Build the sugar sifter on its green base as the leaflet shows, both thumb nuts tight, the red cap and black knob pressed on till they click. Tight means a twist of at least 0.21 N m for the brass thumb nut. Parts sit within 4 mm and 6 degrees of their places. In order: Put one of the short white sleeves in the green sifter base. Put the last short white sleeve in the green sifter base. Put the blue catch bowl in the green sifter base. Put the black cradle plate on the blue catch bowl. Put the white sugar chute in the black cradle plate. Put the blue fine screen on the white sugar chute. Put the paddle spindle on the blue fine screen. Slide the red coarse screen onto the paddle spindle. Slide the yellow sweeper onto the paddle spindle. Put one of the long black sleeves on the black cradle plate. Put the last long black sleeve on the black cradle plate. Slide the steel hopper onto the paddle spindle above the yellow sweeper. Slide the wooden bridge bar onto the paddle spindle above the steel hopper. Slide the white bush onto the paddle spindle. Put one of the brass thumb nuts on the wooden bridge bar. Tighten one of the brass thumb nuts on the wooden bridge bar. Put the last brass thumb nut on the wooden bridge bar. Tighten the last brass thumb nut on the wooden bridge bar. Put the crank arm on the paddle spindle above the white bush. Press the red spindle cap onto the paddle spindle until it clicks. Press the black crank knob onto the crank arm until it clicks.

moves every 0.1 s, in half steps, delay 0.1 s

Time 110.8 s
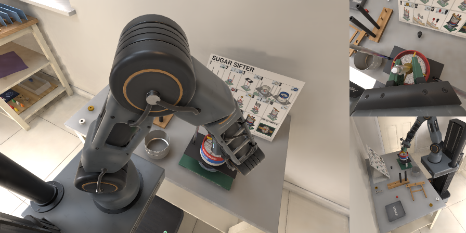C551 R551640337497571571600500504022e500538299

R500528500
R500512500
hold
R500504500
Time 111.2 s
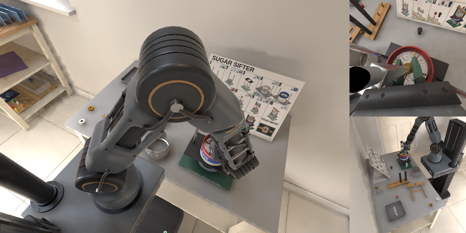C551 R551646337497571571600499504022e506541299

hold
R500500500
hold
hold
hold
R500500500500500500518
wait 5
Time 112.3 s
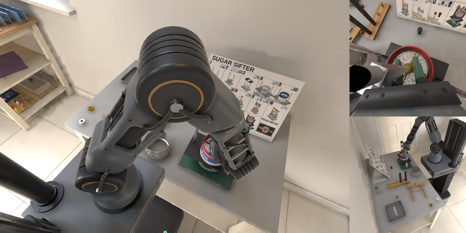C551 R551647337497571571600499504030e505541299

hold
R501486486
R502468467
R501456468497500500500
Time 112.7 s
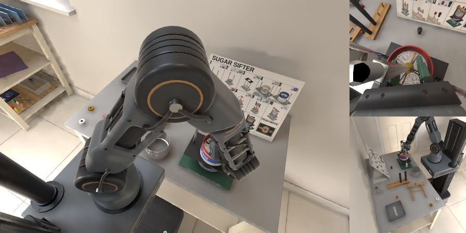C551 R551645336497571571600500504040e504540299

R502450484494500501500
R502444524490498500500
R502440564483498500500
R498440589478500499500
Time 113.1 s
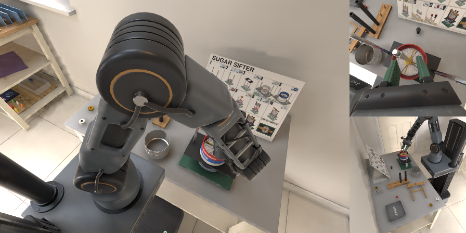C551 R551632335497575566600500505040e492535300

R491444598476500499500
R472464601474500501500
R450490600473500500500
R433516592471500498500
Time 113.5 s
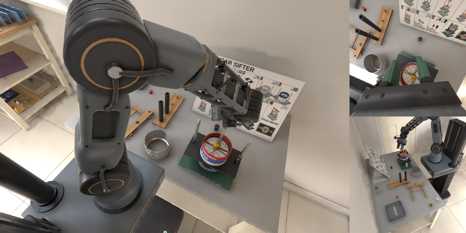C551 R547623357497587550600500505040e483533306

R423532582474500498500
R418540579476500499500
R417542578473500500500
R417542578473500500500
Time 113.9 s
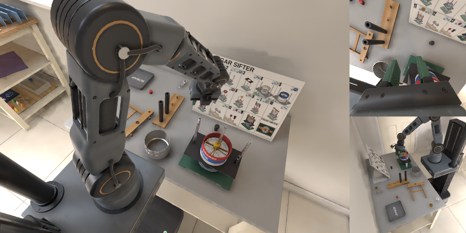C551 R530630376499595531600500505040e482534314

R418542579474500501500
R420542577474500501500
R422540574474500498500
R434534561478500499500
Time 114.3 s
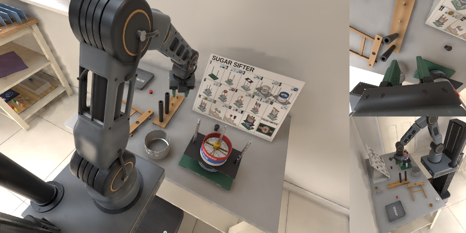C551 R514638392499599513600500505040e482537326

R452524544484500501500
R476512522
R492504507
R500502500
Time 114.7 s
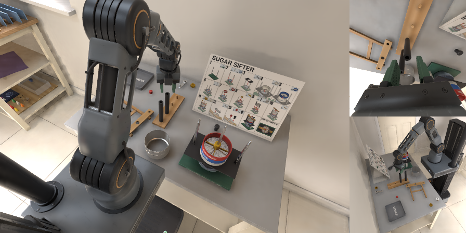C551 R503643402500600501600500505040e480543338

hold
hold
hold
R501524498
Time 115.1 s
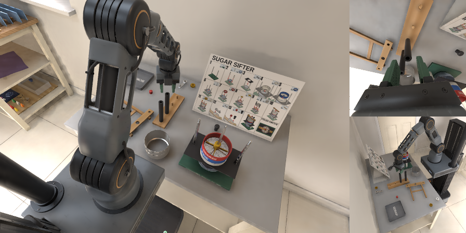C551 R503643402500600501600500505040e480543338

R501548498497500500500
R500552500
R500542500
R498524499
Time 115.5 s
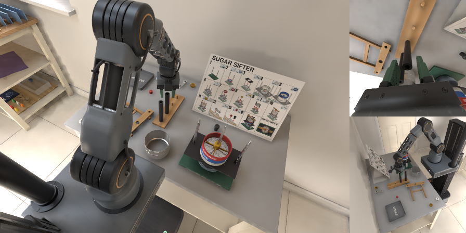C551 R503652402500600500600500505040e482546342

R500508500
hold
hold
R500498500500500500460
hold
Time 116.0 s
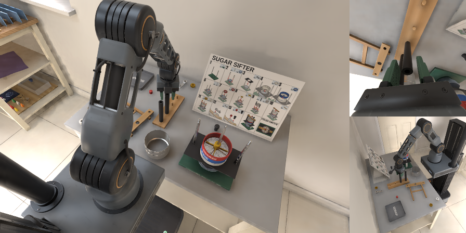C551 R503654402500600500600500505040e482547343

R500500500
hold
hold
hold
